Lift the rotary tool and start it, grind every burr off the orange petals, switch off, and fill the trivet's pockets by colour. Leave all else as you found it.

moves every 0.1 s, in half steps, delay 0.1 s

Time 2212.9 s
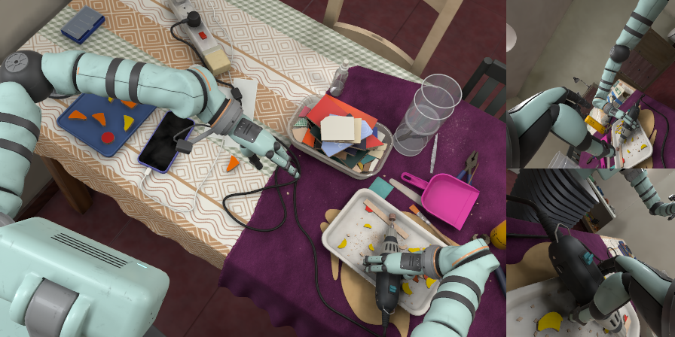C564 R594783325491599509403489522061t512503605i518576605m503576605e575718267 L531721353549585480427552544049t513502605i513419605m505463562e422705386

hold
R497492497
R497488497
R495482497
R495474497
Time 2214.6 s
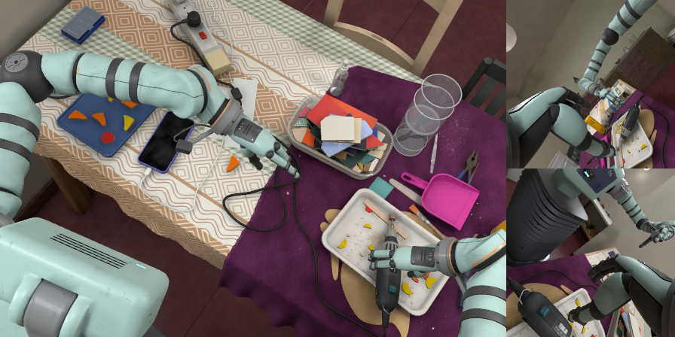C564 R587750317491599509403490522061t512503605i518576605m503576605e581695248 L531721353549585480427552544049t513502605i513419605m505463562e422705386

R496486495
hold
hold
hold
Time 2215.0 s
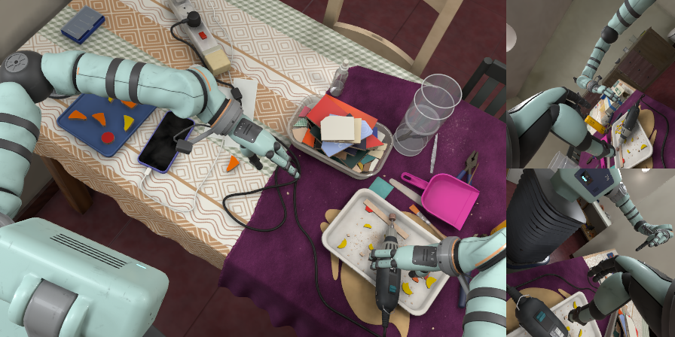C564 R587747316491599509403489522061t512503605i518576605m503576605e581693247 L531721353549585480427552544049t513502605i513419605m505463562e422705386

hold
hold
R497498500
R498498501
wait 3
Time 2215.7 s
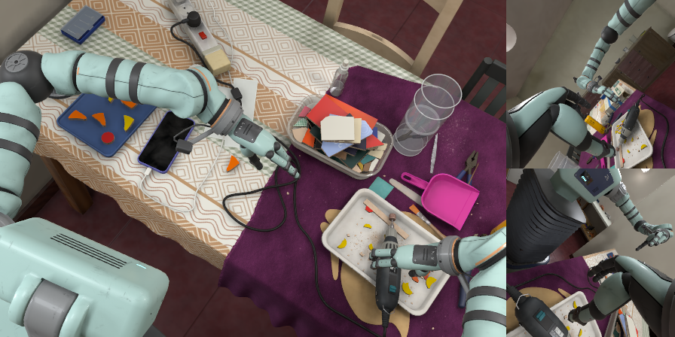C564 R587747317491599509403489522061t512503605i518576605m503576605e581693248 L531721353549585480427552544049t513502605i513419605m505463562e422705386

R497496497 L491508508501494504500t500495500i500506500
L483520520501488510500t500489500i500511500
L473536536500478516500t500489500i500512500
L466550550500470521500t500490500i500511500e467470499
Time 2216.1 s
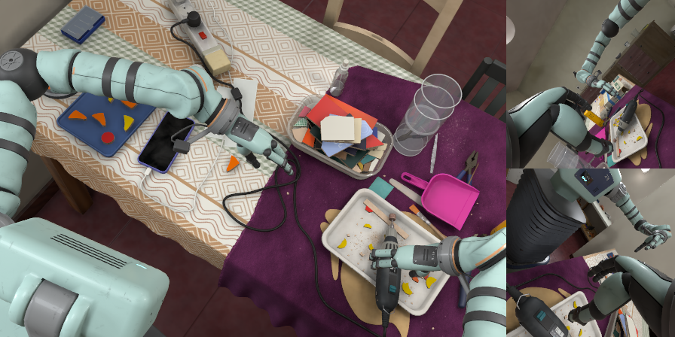C564 R587747316491599509403489521061t512503605i518576605m503576605e581693247 L528725357545587483422548540038t513495605i513427605m505463562e420704386

L463558558499466527500t500491500i500512500e473464496
L461560559499464527500t500491500i500505500
L461560559501464526500t500492500i500505500
L461560559502464527500t500498499i500506499
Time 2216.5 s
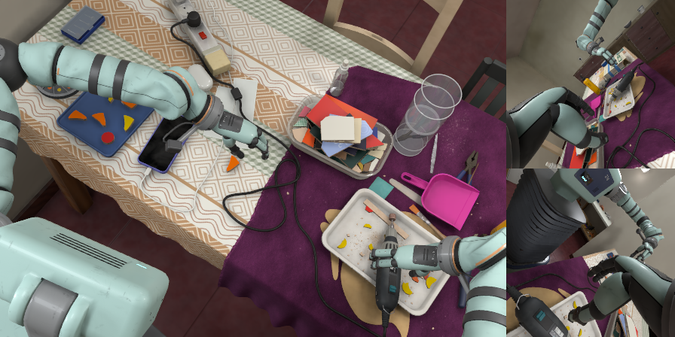C564 R587747316491599509403489522061t512503605i518576605m503576605e581693247 L519741372529595493406530514020t512483605i513438606m505463562e412696385

L461560559501464528500t501486496i502519495m500500498
L463560558499464527500t500499500i500501500m500501500
L464560559501464526500t501489498i501508498m500500499
L466556555502466524500t500504501i499492502m500500501
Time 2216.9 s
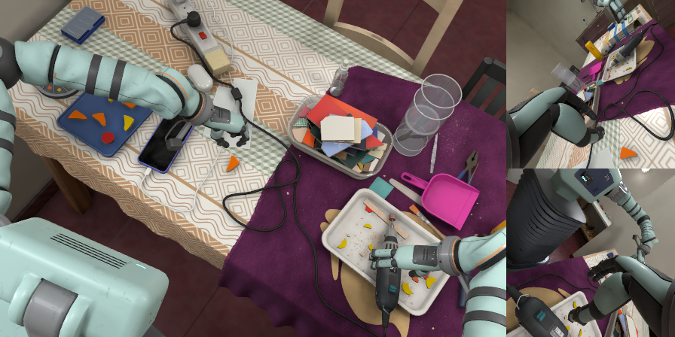C564 R587747317491599509403489522061t512503605i518576605m503576605e581693247 L511755385511599498401510487008t513476603i514448604m505463562e411695385

L472542542501474520500t500504501i499494501
L481526527500484513500
L489512512501492507500
hold
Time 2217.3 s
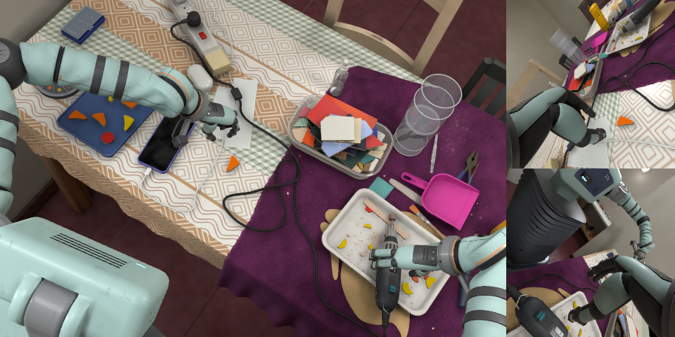C564 R587747317491599509403489522061t512503605i518576605m503576605e581693247 L506762392500600499404500474014t513479604i513442605m505463562e412696385

hold
hold
L506510495502508499500i500499500
L515530493502516499500
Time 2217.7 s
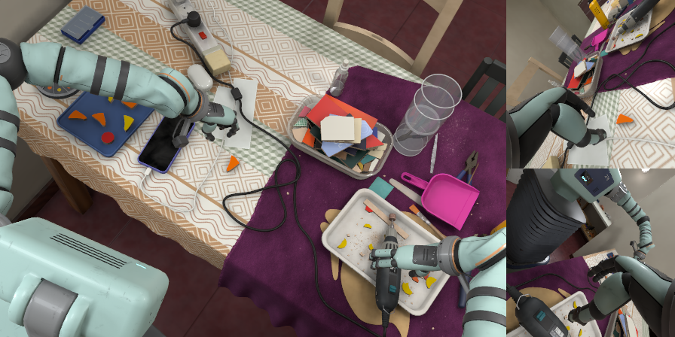C564 R587747316491599509403489522061t512503605i518576605m503576605e581693247 L506762392500600500403500474015t513480604i513442605m505463562e413696385

L527552488500528500500
L534566487500536500500
L529558488499532498500
L518538490499522498500
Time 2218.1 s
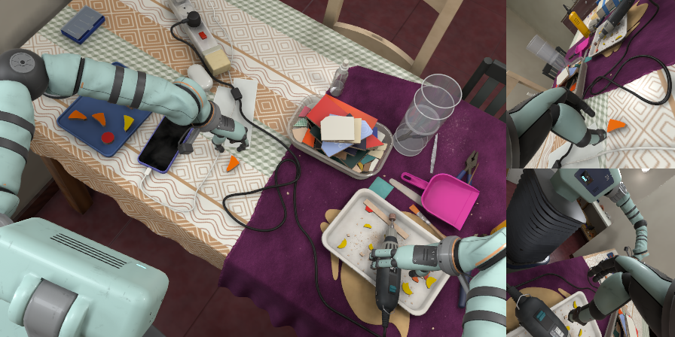C564 R587747317491599509403489522061t512503605i518576605m503576605e581693247 L513776390500600499400500498016t513480604i513441605m505463562e421707386

L508516494502510499500
hold
L497498497
L496498498500500500500
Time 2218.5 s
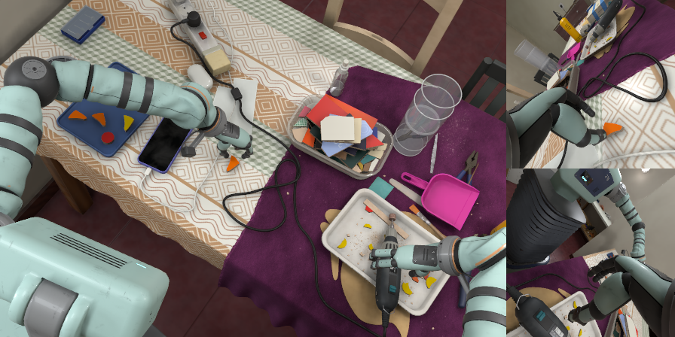C564 R587747316491599509403489521061t512503605i518576605m503576605e581693247 L514779389500600500400500502016t513480604i513441605m505463562e422709386

hold
hold
L499496498
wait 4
L499510498
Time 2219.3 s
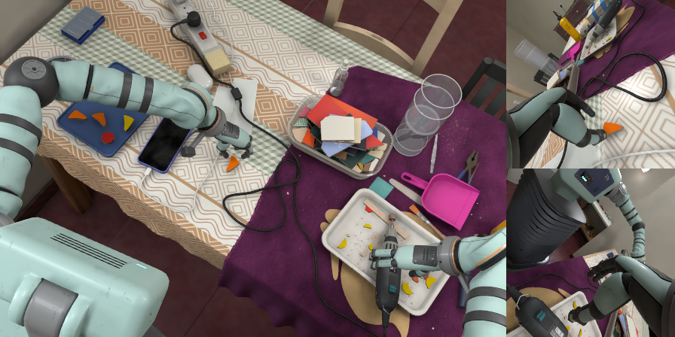C564 R587747316491599509403489522061t512503605i518576605m503576605e581693247 L514779389500600500400500503016t513480604i513441605m505463562e422709386

L499522498e513512500
L499528498
L499528498
L499522498
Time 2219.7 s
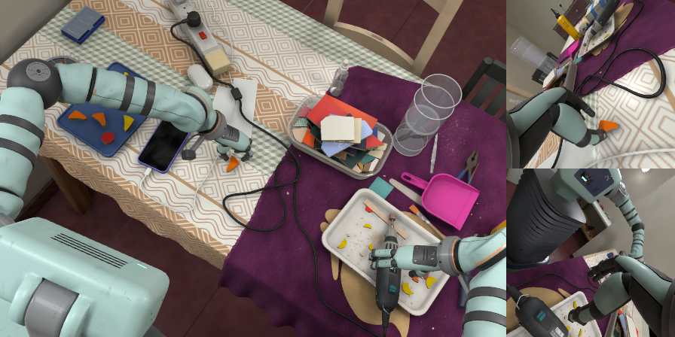C564 R587747316491599509403489522061t512503605i518576605m503576605e581693247 L514783389500600500400500503016t513480604i513441605m505463562e424711386

L499512498
hold
hold
hold
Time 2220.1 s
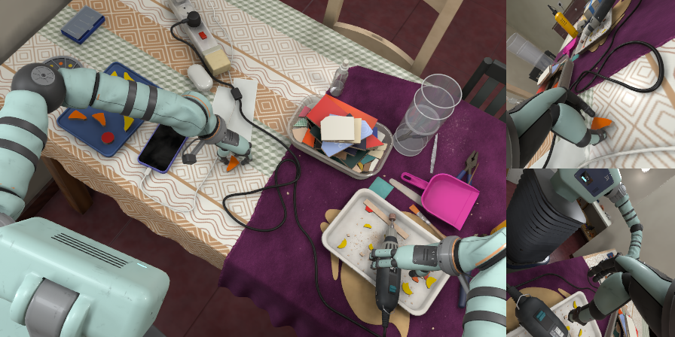C564 R587747316491599509403489522061t512503605i518576605m503576605e581693247 L515787390500600500400500503016t513480604i513441605m505463562e424713385

Lt500495500i500504500
hold
Lt500495500i500504500
Lt500496500i500504500
Lt500498499i500502499
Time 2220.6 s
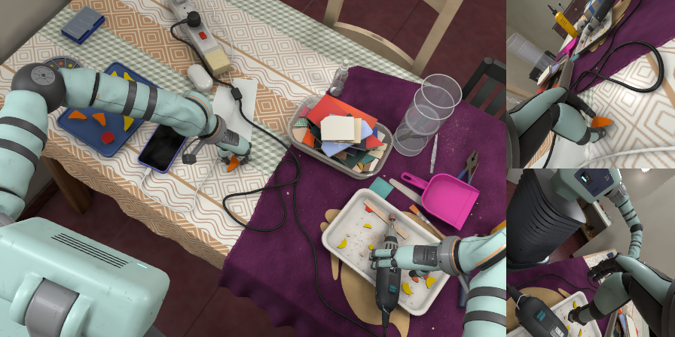C564 R587747316491599509403489522061t512503605i518576605m503576605e581693247 L515787390500600500400500503010t513476605i513444605m505463562e424713385

Lt500497499i500503499m500500498
Lt500495499i500505499m500500497
hold
Lm500500497
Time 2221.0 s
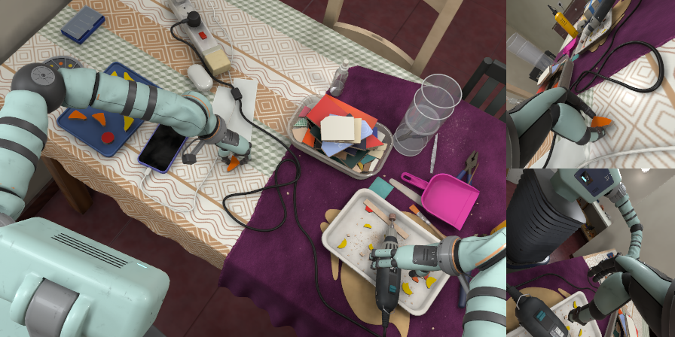C564 R587747316491599509403489522061t512503605i518576605m503576605e581693247 L515787390500600500400500503010t513476604i513445605m505463561e424713385

hold
hold
hold
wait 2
L497488497
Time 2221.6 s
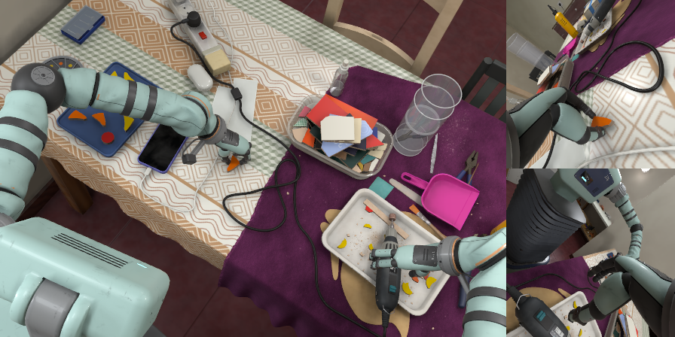C564 R587747316491599509403489522061t512503605i518576605m503576605e581693247 L515787390500600500400500503009t513476605i512445605m505463558e424713385

L497476497
L499464498
L499458498
L499472498
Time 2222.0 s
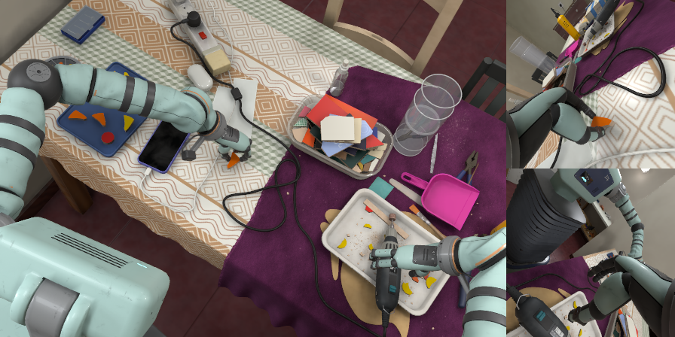C564 R587747316491599509403489521061t512503605i518576605m503576605e581693247 L514782390500600500400500502009t513476605i512445605m505463558e423711386

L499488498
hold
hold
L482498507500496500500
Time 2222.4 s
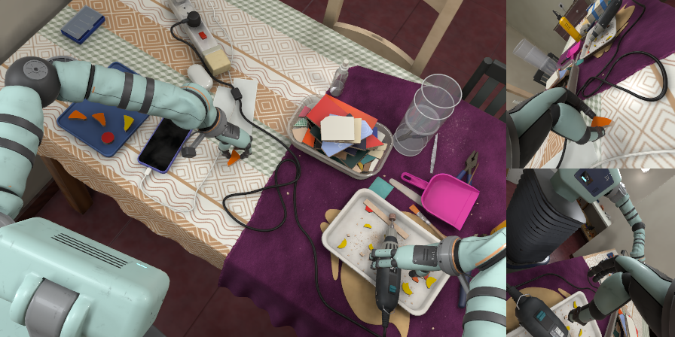C564 R587747317491599509403489522061t512503605i518576605m503576605e581693247 L515780390500600500400500503009t513476605i512445605m505463558e423709386

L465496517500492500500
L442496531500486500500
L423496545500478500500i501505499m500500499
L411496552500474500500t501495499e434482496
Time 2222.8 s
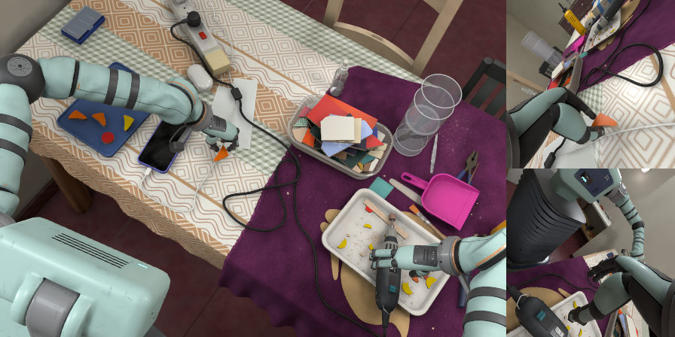C564 R587747316491599509403489521061t512503605i518576605m503576605e581693247 L503779397500600500400500491004t513473604i513448605m505463558e412707386

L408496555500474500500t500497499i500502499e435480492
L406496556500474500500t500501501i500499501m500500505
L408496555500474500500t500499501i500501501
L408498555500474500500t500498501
